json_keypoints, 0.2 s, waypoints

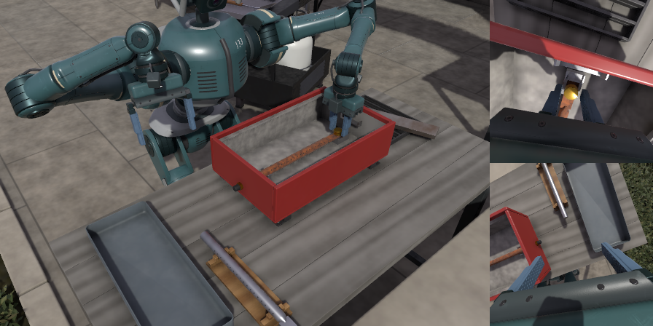R 337 -310 261, 30 -5 -95, -18 -98 -1, 110. L 409 211 83, -1 0 -100, 100 4 -1, 36. Base. Camera 1074 -653 799, -62 47 -62, 62 79 -2
{"right": {"points": [300.2, -303.9, 374.9, 348.3, -245.6, 261.3, 325.3, -373.5, 260.2]}, "left": {"points": [409.8, 211.1, 203.0, 436.8, 212.6, 82.8, 381.2, 210.1, 83.2]}, "base": [0.0, 0.0, 0.000]}

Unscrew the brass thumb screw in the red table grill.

{"right": {"points": [300.3, -303.7, 375.1, 348.3, -245.3, 261.5, 325.3, -373.3, 260.4]}, "left": {"points": [410.2, 212.2, 202.9, 434.1, 200.2, 82.6, 383.7, 223.5, 83.1]}, "base": [-0.1, -0.1, 0.000]}
